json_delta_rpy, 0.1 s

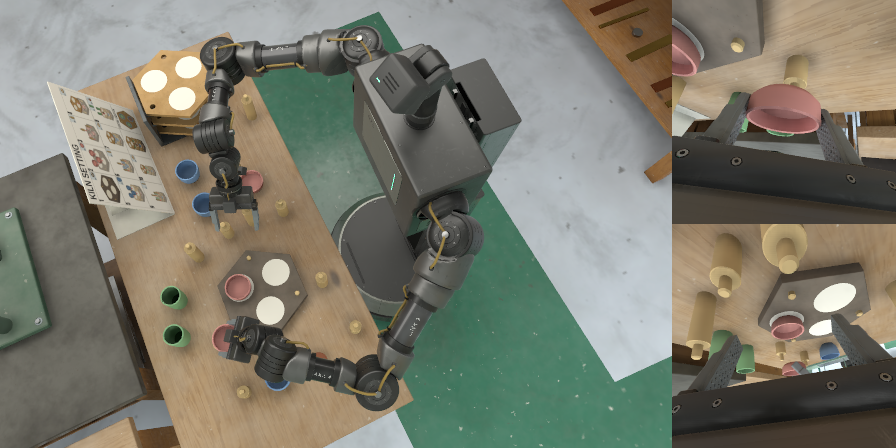R 531 -60 143, 19 50 -84, -94 35 0, 100. L 658 222 102, 52 -33 -79, 54 84 1, 73. Base. Camera 420 487 1495, -11 -31 -94, -93 37 -2

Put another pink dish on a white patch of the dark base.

{"right": {"position": {"x": -9.5, "y": -23.1, "z": -0.5}, "rotation": {"roll": -0.6, "pitch": 0.4, "yaw": -0.1}}, "left": {"position": {"x": -24.1, "y": -8.1, "z": -1.0}, "rotation": {"roll": -0.4, "pitch": 0.0, "yaw": -3.7}, "grip": 0.57}}
